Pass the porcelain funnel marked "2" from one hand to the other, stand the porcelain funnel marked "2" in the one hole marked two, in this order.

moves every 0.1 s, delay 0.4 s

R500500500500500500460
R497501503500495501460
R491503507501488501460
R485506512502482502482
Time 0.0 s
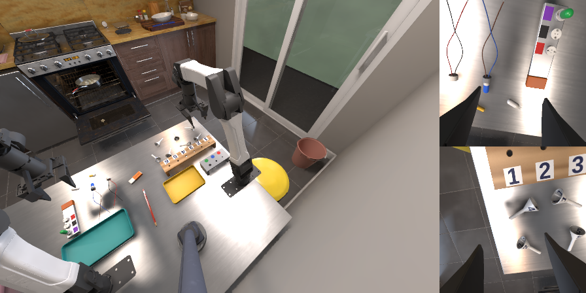C554 R475632387501600498420500439075 L357633297501600499421500439075

R478510515502479503500
R475512517502478503500
R474514517502478503500
R474516516502478503500
R475519515502478503500
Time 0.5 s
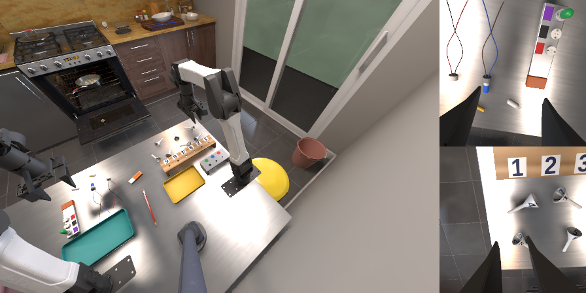C554 R472633390500600499430499429034 L357633297501600499421500439075

R476523515502477503500
R478526513502477503500
R483524509502480503500
R489519506501485502500
R495513502500491501500
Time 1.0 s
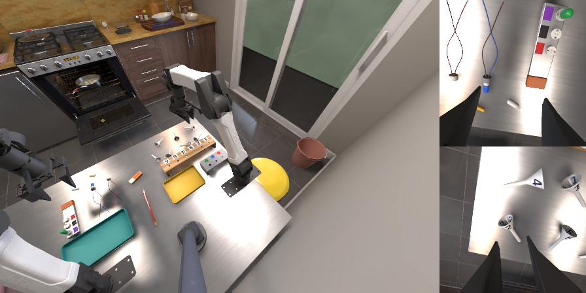C554 R461639396496600501457499410034 L357633297501600499421500439075

hold
R500507499
hold
hold
R499509498
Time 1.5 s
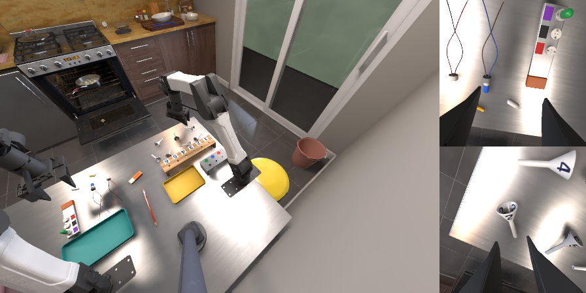C554 R456646400492600503479501402034 L357633297501600499421500439075

R498516499498500499500
R498523500497500499500
R499528501496500500500
R498528500
R498524501498500500500
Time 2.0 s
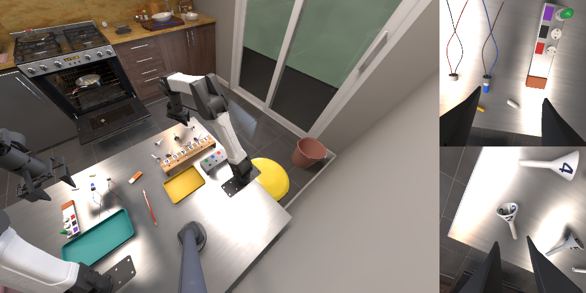C554 R456647400492600503479501402034 L357633297501600499421500439075

R499516501
R500510501499500500500
hold
R501504500499500500472
hold
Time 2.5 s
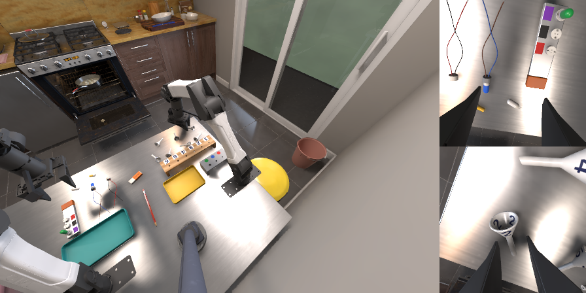C554 R455657400492600499479498402034 L357633297501600499421500439075

hold
R501504499
hold
R502504500499500499497
hold
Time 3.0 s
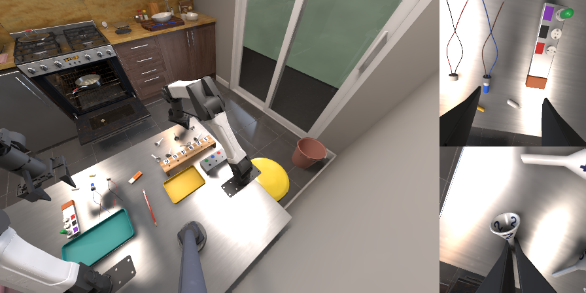C554 R455658401492600499479497402006 L357633297501600499421500439075

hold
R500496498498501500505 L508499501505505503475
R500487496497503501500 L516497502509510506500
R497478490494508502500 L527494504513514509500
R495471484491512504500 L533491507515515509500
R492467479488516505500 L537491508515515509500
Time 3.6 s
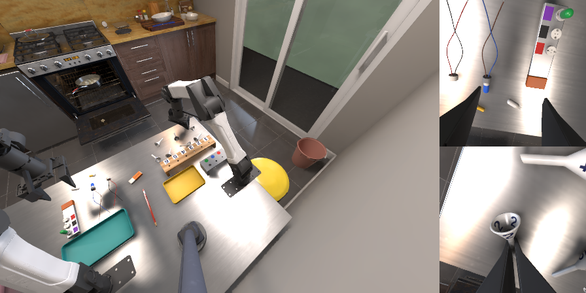C554 R455658401492600499479497402006 L357633297501600500420501440073

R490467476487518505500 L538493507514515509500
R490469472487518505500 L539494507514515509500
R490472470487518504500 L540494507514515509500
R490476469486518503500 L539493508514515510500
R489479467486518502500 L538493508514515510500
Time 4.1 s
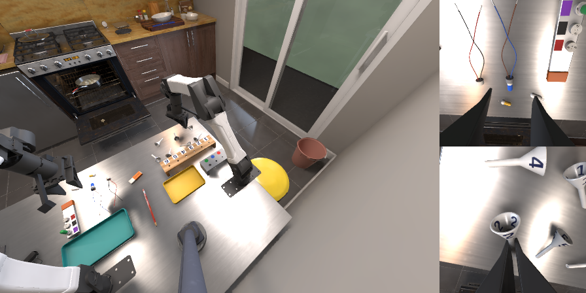C554 R453649394487598488465484408007 L369630300491598520410500457050

R487481464485517502500 L538493508515515510500
R486483462484517501500 L538494509515515509500
R486486462483516499500 L539494510514515509500
R486487462483516498500 L539494510514515509500
R487488461482516497500 L539493509514515510500
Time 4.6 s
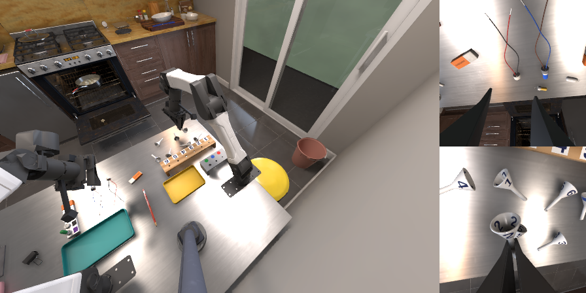C554 R449639381478593472443464426006 L386627304485589542403494477050

R488489460482516497500 L538493509515515510500
R488490461482516496500 L539493510515515509500
R488490462482515495500 L539493511515515509500
R488492462482514494500 L539493511514515509500
R489493462481514494500 L539492511514515510500
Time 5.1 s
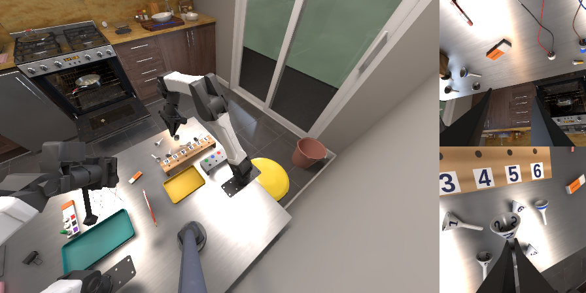C554 R443634365471585456428450452006 L403625308485576563401483497050

R489494461481514493500 L539493512514515510500
R488494460481514493500 L538495513515516509500
R488494461481513492500 L537497516515515509500
R489495464481512491500 L534499519514514509500
R492496472485509492500 L525501518511512508500
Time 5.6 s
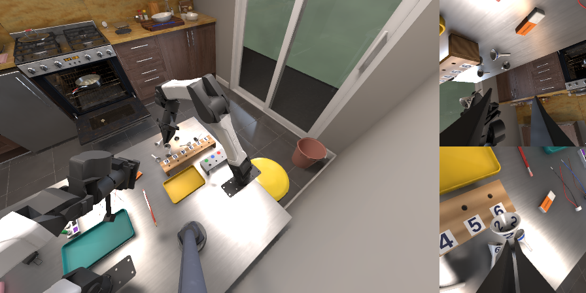C554 R438632349466573441416448484006 L420622313492559581406469514050

R495497479489506495500 L514503514507509506500
R498498487494503497500 L506503508504505503500
R499498493497502499500
hold
hold
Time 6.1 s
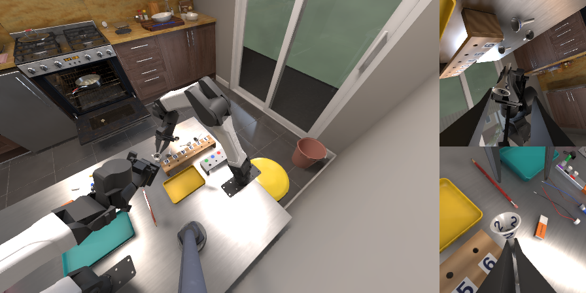C554 R433630334463561430410458511006 L433620320504541591415454524050

L506503505500501501500
L510503511501502501500
L512503517501503502500
R500497499 L512502521
L510501521502502500500
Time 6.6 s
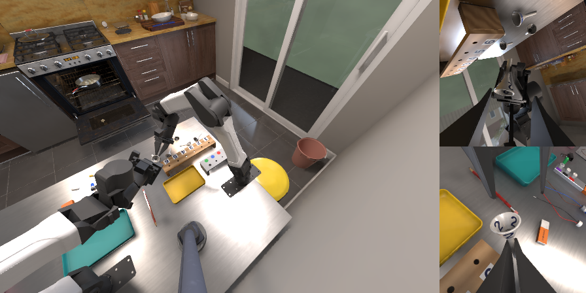C554 R433630332463559429409461515006 L434620321506538592416452525050

L506502518502502500500
L502502512
hold
hold
L501499502500500500475
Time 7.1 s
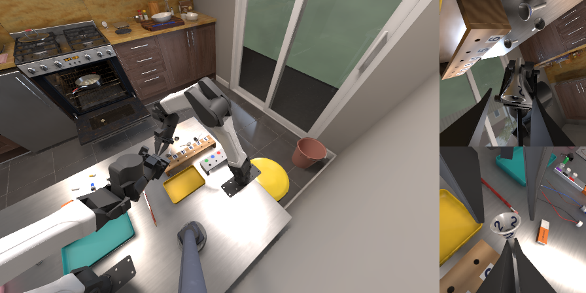C554 R433630332463559429409461515006 L438622328508538592418450527050

hold
hold
hold
L501499501500500500493
hold
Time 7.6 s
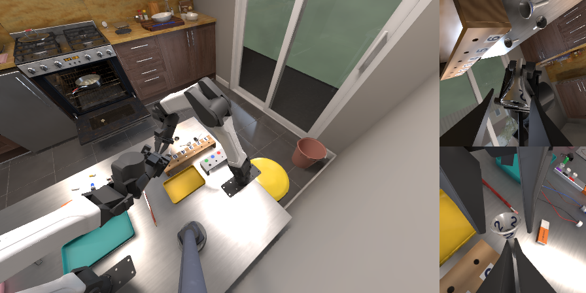C554 R433630332463559429409461515006 L439623330508537593418450528034

hold
hold
R499497499499500501528
hold
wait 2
R503494504
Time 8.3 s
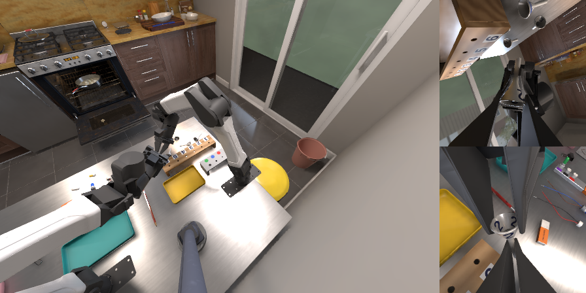C554 R433631332463559429409461515006 L439623330508537593418450527028

R510487513
R519483524503499503500
R530483535510499505500
R540488540516498507500 L506496505497501498500
R548493541519497508500 L515491511492502494500
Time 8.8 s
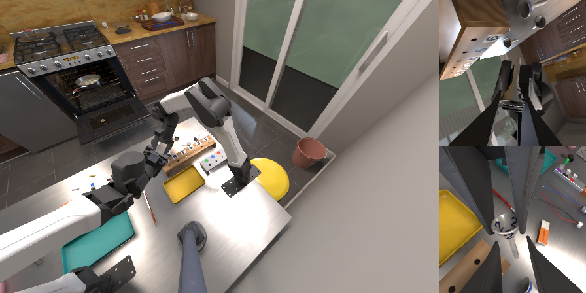C554 R434630333463559428409461515034 L439623330508537593418450527028

R551499540520496509500 L529487519488502491500
R554506538520496509500 L539487528485502490500
R555510535520496508500 L545491535484501490500
R556512531519496508500 L550495536483502490500
R555514529520496508500 L553499536483503490500
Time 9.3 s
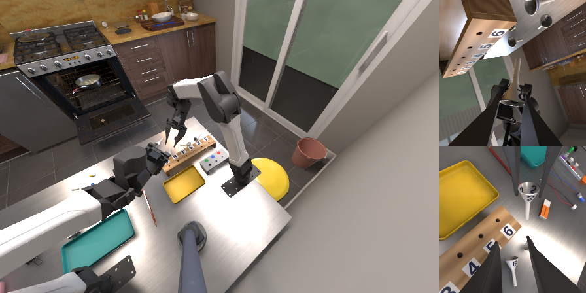C554 R446625346459566437412453507034 L441622332510540591417453530028

R555517529520496508500 L553502536483503490500
R555518529520496508500 L552507537483503490500
R555519528520496508500 L551513537482502490500
R547516523518497507500 L543519529484502492500
R535512516514498505500 L530523517487502494500
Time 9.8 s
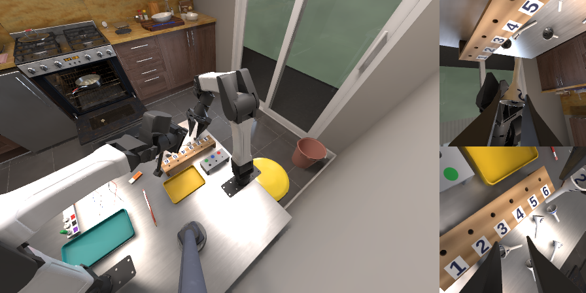C554 R471630363452577458420442484034 L462617347521559578412476542028

R522508510509499503500 L516523506491502497500
L510519500
L505513499
hold
L501510499498500500500
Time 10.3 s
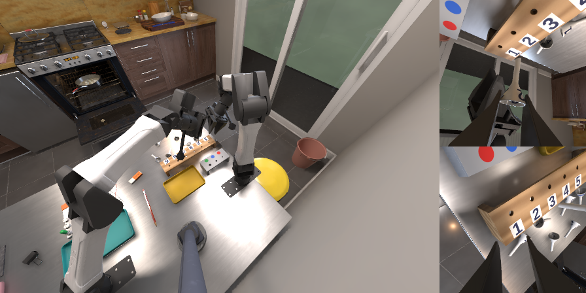C554 R490637373446581476427441467034 L479621361531569565412496547028

hold
hold
L502507499
L503508499498501499500
R501500500501499500500 L503510499
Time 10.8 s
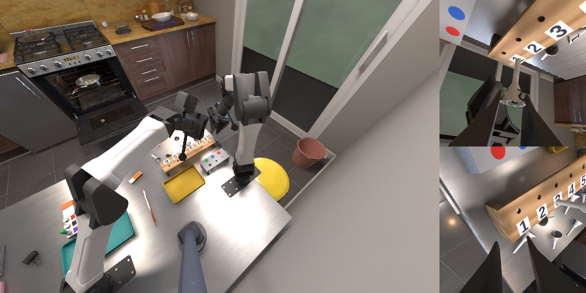C554 R492638374445581478427441465034 L481625361533571562412499548028

L505511498498502499500
L502513500
R501500500 L503513499
L502511500
hold
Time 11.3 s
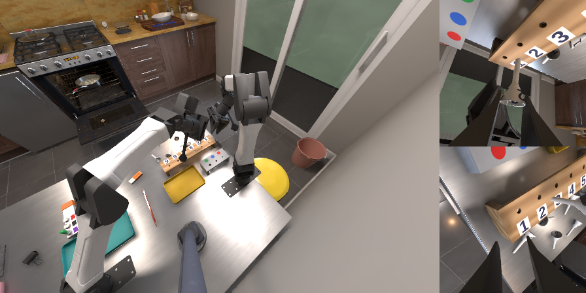C554 R492638374445581478428441464034 L481626360534572561413500549028

hold
L501500500
hold
hold
L500500501
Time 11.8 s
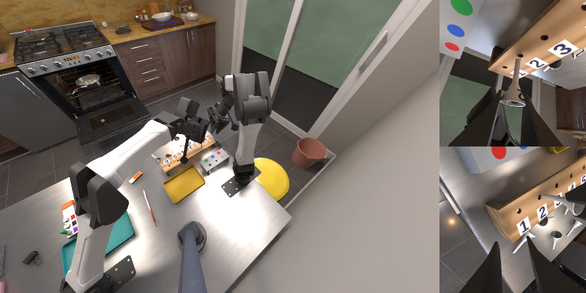C554 R492638374445581478428441464034 L482630360534572560413500549028

L500501502500499500500
L501503501
L500505503
L501509502
L499513502
hold
L500510499
hold
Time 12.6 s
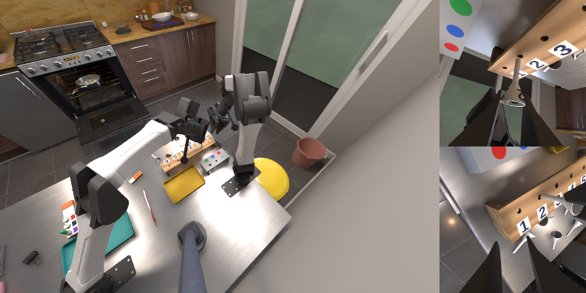C554 R492638374445581478428441464034 L482631360534572560413500549028

L500510499499500501500
hold
hold
L499505500
L500500500
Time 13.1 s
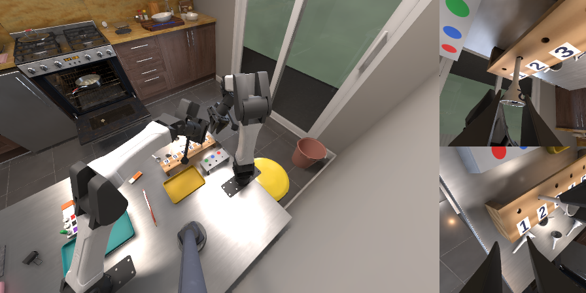C554 R492638374445581478428441464034 L482632361534571561413500549028

L500498500500500500500
hold
L501503500500500500500
L500506501
L499506501
hold
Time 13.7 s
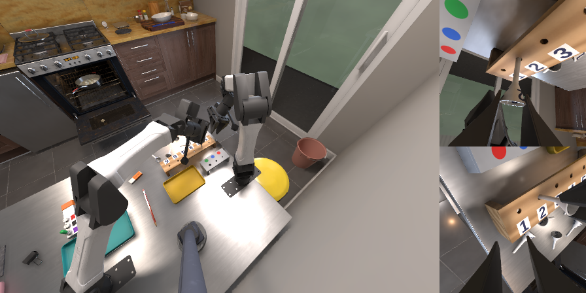C554 R492638374445581478428441464034 L481632361533572561412500548028

hold
hold
L499505500
L499509500
L500512499501500500500
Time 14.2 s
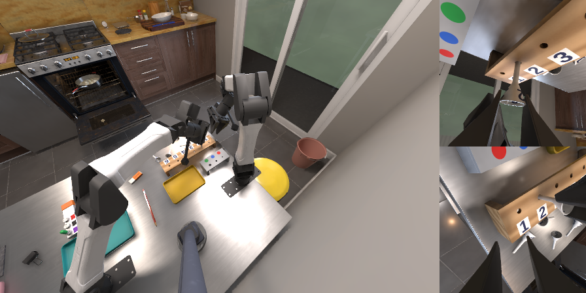C554 R492638374445581478428441464034 L482634361533572561412500548028

L500511498
L498509500501499499500
L498507500
L500505500502500499500
L499503501
